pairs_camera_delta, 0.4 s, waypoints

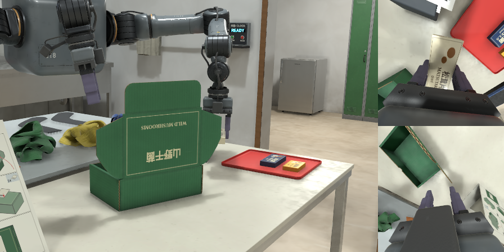R -234 -70 1191, 18 96 22, 14 19 -97, 43. L 92 27 1606, -2 98 19, 100 4 -8, 56. Base. Camera 465, 3 -98 -19

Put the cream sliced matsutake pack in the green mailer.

R: position x=+0 y=+0 z=+0 | L: position x=-105 y=+19 z=-116 rotation rx=+0.3 ry=-22.3 rz=-4.1 grip=-2
